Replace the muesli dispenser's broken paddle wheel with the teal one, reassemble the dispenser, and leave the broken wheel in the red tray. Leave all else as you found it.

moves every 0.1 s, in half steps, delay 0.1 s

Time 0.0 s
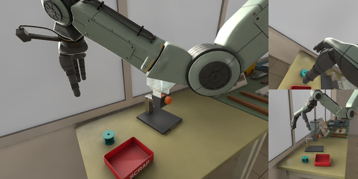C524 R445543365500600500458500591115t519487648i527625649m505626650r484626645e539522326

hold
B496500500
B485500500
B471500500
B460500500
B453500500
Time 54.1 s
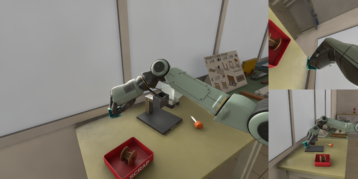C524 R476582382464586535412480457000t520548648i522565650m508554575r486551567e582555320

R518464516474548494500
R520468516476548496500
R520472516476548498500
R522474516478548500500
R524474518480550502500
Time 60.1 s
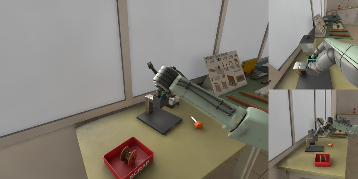C524 R530579415467574559587500549007t519537648i521576650m508551583r486550574e588560310

Rm500502504r500499504
Rm500500503
Rr500500501
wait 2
R500480500t500496500i499503500
R500460500t500493500i499507499
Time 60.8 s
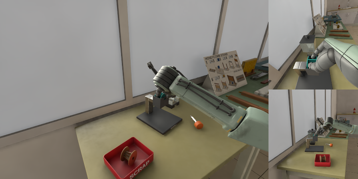C524 R530579415467574559587500549008t519537648i521576650m508552589r486549580e588560310

R500446500t500490500i499510499
R504440498498502500500t500489500i499511500
R522432490496506500500t500489500i499511500
R542434478496510498500t500489500i499511500
R566476465494514496500t500489500i500511500
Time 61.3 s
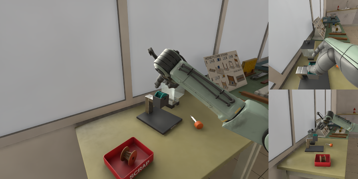C524 R532564413468575558588501548028t519524649i520589650m508552589r486549580e585559312

R582526455492516496500t500489500i500510500
R584556453492516498500
R582568455492516498500
R576576459492516496500
R570582461492518496500
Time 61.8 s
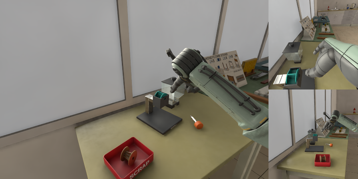C524 R554570402478579557594501535048t519510649i519602650m508552589r486549580e597564304

R566586463490518496500
R562588467490516496500
R556590470492512496500
R548588474494510498500
R534568480
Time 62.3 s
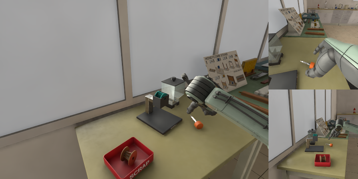C524 R572595392488584553598500521048t519509649i519602650m508552589r486549580e609567293

R520546486498504500500
R510522494
hold
hold
hold
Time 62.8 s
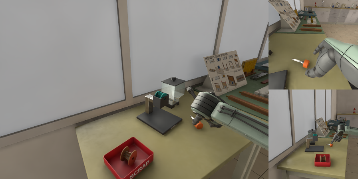C524 R578606389490585552598501517048t519509649i519602650m508552589r486549580e613567289

hold
R498516510500500498500t500503500i500498500
R496532520t500507500i500494500
R496534522t500510500i500491500
R496532520502502500500t500511500i500489500
R498530518t500502500i500497500
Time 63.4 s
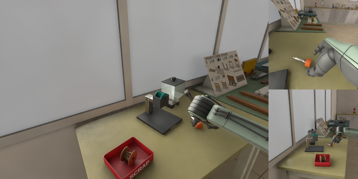C524 R577611392491585552598500517040t519515649i519597650m508552589r486549580e611567291

R498524516500500500500t501506500i501494500m500500497r500500497
R498514508t501500500i500498500m499500500r501500500
Rt500499500i500499500r500500501
Rt500503500i500496500m500500501r500500501
Rt500501500i500499500m500501501r500500501
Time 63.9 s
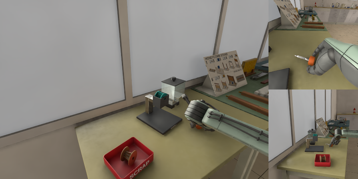C524 R576617395492585552599500516030t520521649i520590650m508552589r487549579e609566294

Rt500503500i500497500
Ri500499500
Rt500504500i500496500
Rt500505500i500496500
Ri500496500
Rt499504500i500495500
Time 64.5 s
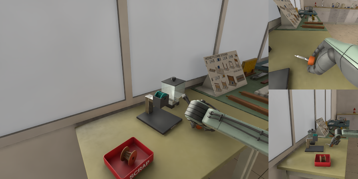C524 R576617395492585552599500516024t520526649i520586650m508553589r487549580e610567294

Rt499504500i500495500
Rt499504500i500495500
Rt501507499i501493499m500500499r500500499
Rt502517496i503484496m500500496r500500496
Rt503527492i504474491
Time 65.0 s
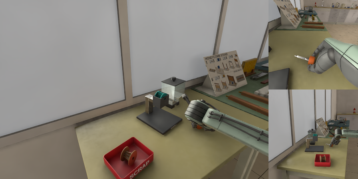C524 R576617395492585552599500516019t519529649i520582650m508553589r487549580e610567293

Rt503527492i504474491m500500496r500500496
Rt503529491i504472490m500500496r500500497
Ri505473491m500500496r500500497
Rm500500496r500500497
Rm500500496r500501497
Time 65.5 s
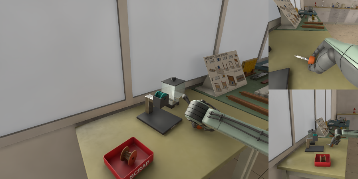C524 R576617395492585552599500516016t519531649i520580650m508553583r487549574e610567294

hold
Rt504528491m500500497r500501497
Rm500501497r500501497
hold
Rr500501498
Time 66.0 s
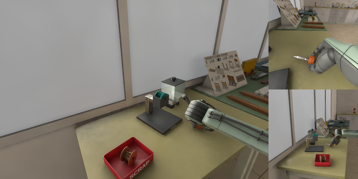C524 R576617395492585552599500516016t519531649i522580650m508553578r487550570e610567294

hold
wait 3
Rt505528491r499501500
hold
hold
R500482500
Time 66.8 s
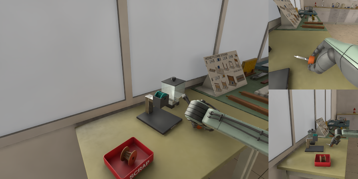C524 R576617395492585552599500516017t520531649i522581650m508554576r486552567e610567294

R500462500500498502500
R498444498496490508500
R494430494492480514500
R476422482488472522500
R458422468486466528500t505528491
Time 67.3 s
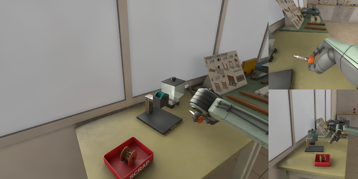C524 R575605395482586548597506524017t520531649i522581650m508554576r486552567e612567291

R444426462486464528500
R440436465486464528500
R442452487486464528500
R450470512486468524500
R462486526492480516500
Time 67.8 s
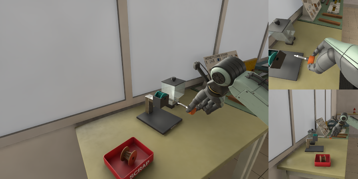C524 R559586386448582525578535551017t521531649i522580650m508554576r486552567e614567290

R470496530496490508500
R478500524498496504500
R484500518
R492500510
R498500504
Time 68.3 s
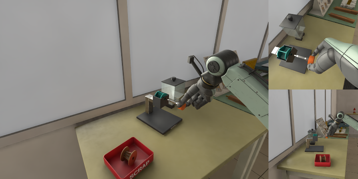C524 R551584392439578515570543557017t521531649i522580650m508554576r486552567e609566297

hold
hold
hold
R496500502
R494498506498500498500
R492498510
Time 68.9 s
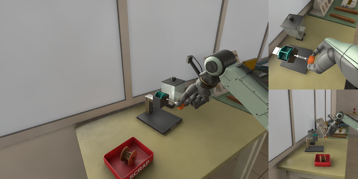C524 R551584392439578515570543557017t521531649i522580650m508554576r486552567e608566298

R492500510
R492500508
R494498508
R494498508
R494500508
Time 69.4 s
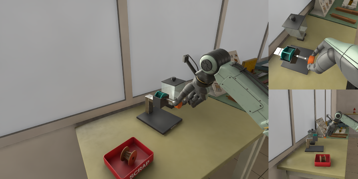C524 R548584395440579514570543557017t521531649i522580650m508554576r486552567e606565301

R492500508
R492500508
R494500508
R494500508
R492498510
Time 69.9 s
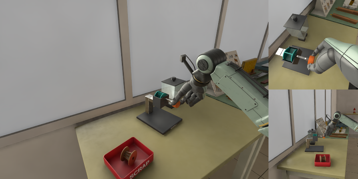C524 R546584397440579514570543557017t521531649i522581650m508554576r486552567e605565303

R490498512
R490500512t506528491
R492500510
R492500510
R492498510
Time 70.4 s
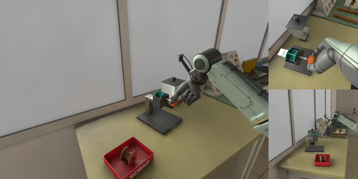C524 R544584400440579514570543557017t521531649i522580650m508554576r486552567e603564306

R494498508
R496500504
hold
hold
R492500510
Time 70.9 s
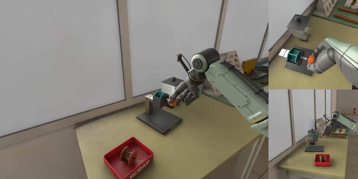C524 R543584400440579514570543557017t521531649i522580650m508554576r486552567e602564307

R486500518
R482500522
R482500522
R484498518
R490498512
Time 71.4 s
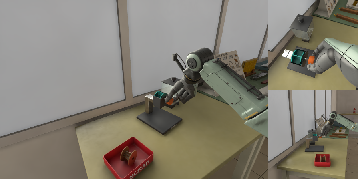C524 R540584405440579514570543557017t521531649i522580650m508554576r486552567e599563310

R494500508
hold
hold
R500500500
R502500498
R502500496
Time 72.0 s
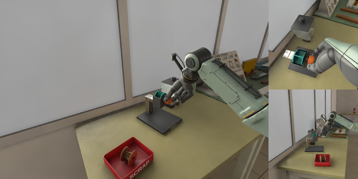C524 R539584405440579515570543557017t522531649i522580650m508554576r486552567e599562311

R504500496
R504500496
R502500498500500500500
hold
hold
R500498502
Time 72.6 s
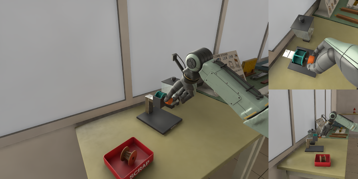C524 R540584405440579514570543557017t522531649i522580650m508554576r486552567e599563311

R498498504
hold
hold
hold
R500500500t502515496i500486496
Rt499500500i500499500
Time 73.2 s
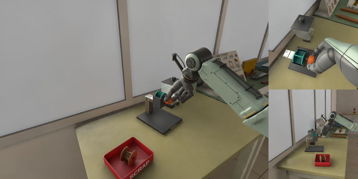C524 R539584405440579514570543557017t522531649i522580650m508554576r486552567e599562311

Rt500499500i500501500
hold
Rt501500500i501501500
Rt501500500
Rt501495500i500504500m500500501r500500501
Rt499493500i498508500m500499506r500498505
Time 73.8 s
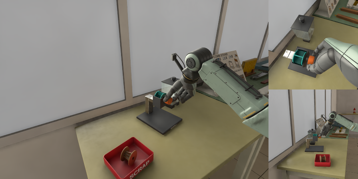C524 R539584405440579515570543557021t522528649i523583650m508554576r486552567e599562311

Rt498494500i498506500m500500507r500499506
Rt498498500i498503500m500500507r500499506
Rt498500500m500500507r501499506
Rm500499506r501498505
Rr501498504
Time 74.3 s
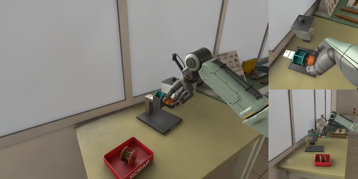C524 R539584405440579515570543557030t520522649i520590650m508553585r486550575e599562311

hold
Rm500500501
Rr500500501
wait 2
R512484498t500497500i499503500
R526468494500498500500t500494500i499506500
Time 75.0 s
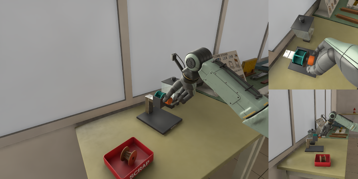C524 R539584405440579515570543557029t520522649i520590650m508552589r487548580e599562311

R534456492502494498500t500491500i500509500
R538450494504486494500t500489500i500510500
R534448506510472490500t500489500i500511500
R526448520516458484500t500488500i500511500
R516456532518450482500t500489500i500511500
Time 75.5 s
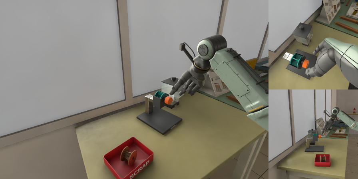C524 R548572404442580511564537567048t519510649i519602650m508552589r487548580e601563312

R508466540518450482500t500492500
R504478544520450482500
R502484546520450482500
R502488548520450482500
R504490554520448482500
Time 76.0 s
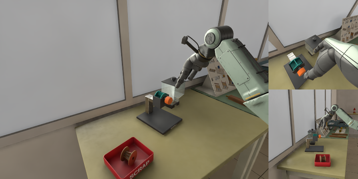C524 R551564414453588501532516593065t519499649i519613650m508552589r487548580e601560320

R505494560520448482500
R505498564520450482500
R503500562520450482500
R503502560520450482500
R503506558520450482500
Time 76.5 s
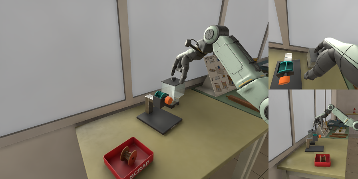C524 R553563431472596499479495598065t519499649i519613650m508552589r487548580e602555333

R503510558520450482500
R503516558520452484500
R505520558518456484500
R504522548514466488500
R502520536508478492500
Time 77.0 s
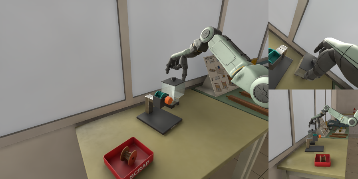C524 R555566448487599507435487575065t519499649i519613650m508552589r487548580e603546347

R500512518504490496500
hold
hold
R500500498
hold
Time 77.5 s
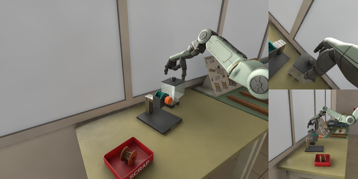C524 R555569453490599510428486568065t519499649i519613650m508552589r487548580e603543351

Rt500498500i500503499m500500501
Rt500488498i502514494m499502512r499500507
Rt498475492i504527487m497531538r498511531
Rt500467484i507534481m497578543r496553553
Rt503470480i506528481m498594522r498598537
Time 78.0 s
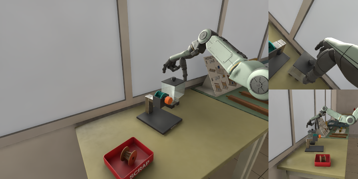C524 R555569453490599510428486568100t518481645i522633642m506567618r484552601e603543351

Rt500482485i504516488m500567501r499588513
Rt500492491m501529493
Rt499498496m500512494r500516493
Rm500507496r500511494
R500506500498498498500t500504502i500496504m500499503r500501502
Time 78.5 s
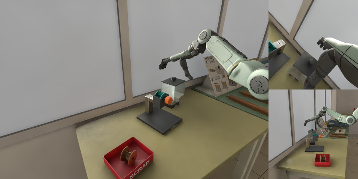C524 R555569453490599510428486568115t520456626i527655627m505653628r484649627e603543351

R498516502492498494500t500507506i500492507m500492508r500495506
R496524504488500488500t500510510i500490510m500488511r500489510
R496528504488500486500t500511510i500489510m500488510r500489509
R496532502490500490500t500512509i500489509m500489509r500489508
R498530502496500496500i500493505m500495504r500494504
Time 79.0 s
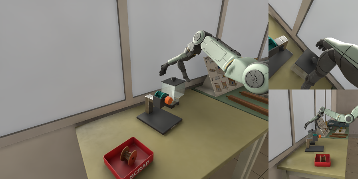C524 R555575454499600501426498568115t519468637i527643638m505641640r484642636e601539355

R500530500t500506503i500494504m500496503r500496503
R500528500t500503501
R500520500t500498499i500497501m500498500r500499501
R500510500t500500499i500494502m500496501
R500502500t500497498i500499500m500499500
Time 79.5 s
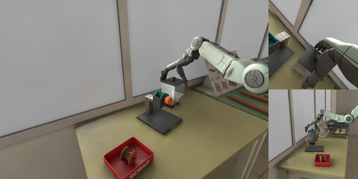C524 R555582454500600500426500568115t520476641i527635643m505636644r484636640e600539355

Rt500502501i500501500m500501501
Rt500505502i500499500m500501500
Rt496503502i501490503m500492502r499490503
Rt492514505m499490502r498490503
Rt492511504i503490503m498492502r497490503
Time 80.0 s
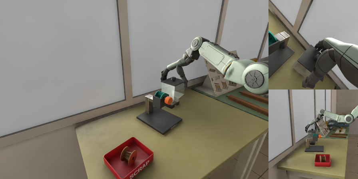C524 R555582454500600500426500568115t519479642i527630645m505633645r484634641e600540354

Rt496509503i504496502m497496503r496490502
Rt501519505i503496502m498496503r496490502
Rt501519505i501496502m499496503r497490502
Rt501519504i500496502m500495503r499492502
Rt503519503i500496502m500495503r500493502
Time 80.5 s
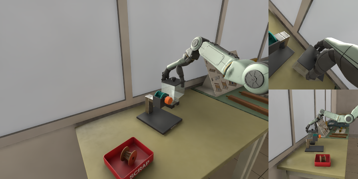C524 R555582454500600500426500568103t512500649i531621648m502623649r478617645e600540355

Rt505519503i500495502m500494502r501493501
Rt507519502i500493502m500492501r501492501
Rt506519502i500491502m500491501
Rm500491501
hold
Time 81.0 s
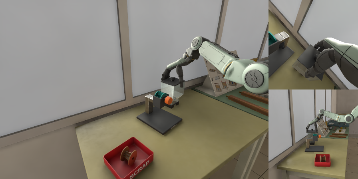C524 R555581454500600500426500568098t518503651i532625648m502616652r478612646e600539355

hold
R500492498
R500472498
R498440498
R496408494502500502500
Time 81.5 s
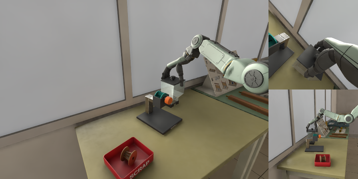C524 R555578454500600500426500568098t520503651i532624648m502616653r478611647e600539355

R492388484504498502500
R488380474504498502500
R482380466502498502500
R478384456502498504500
R471394442504498504500
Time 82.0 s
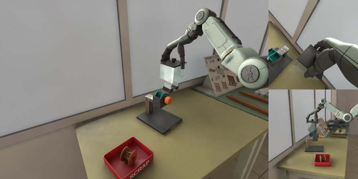C524 R552548447498600503426496567098t520503651i532624648m502616653r478611647e598536357

R465406428504498504500
R457424414504498504500
R451442404504498504500
R449476400502498504500
R451510402502498504500
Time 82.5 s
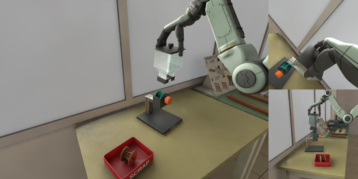C524 R540527425493599509425489565098t520503651i532624648m502616653r478611647e591538354

R461530422
R474534450500500502500
R488526474
hold
hold
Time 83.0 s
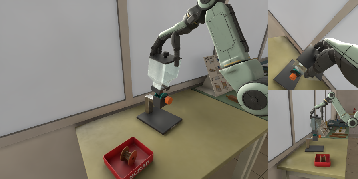C524 R533534410492599510425487565098t520503651i532624648m502616653r478611647e589548340

hold
hold
R500500500498496500500
R502504502494492498500
R502508502492494496500
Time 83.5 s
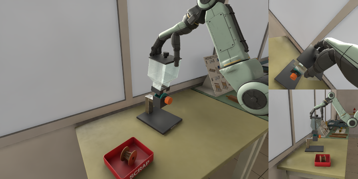C524 R533535410492599508424489564098t520503651i532624648m502616653r478611647e589547340

R500508500
R500508498
R500506498
R502506498
R502508500
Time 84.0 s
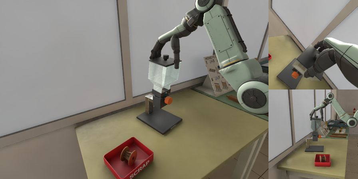C524 R533538410493600504422492562098t520503651i532624648m502616653r478611647e589547341

R500510500
R500508500
R500506500
R498502502
R496500504
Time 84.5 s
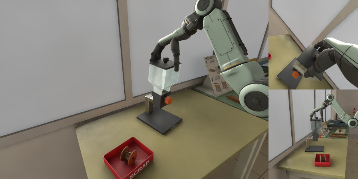C524 R533541410493600505422492562098t520503651i532624648m502616653r478611647e590548339

R494498506
R494498508498500498500
R492500508
R492502508496500496500
R494502506496500496500
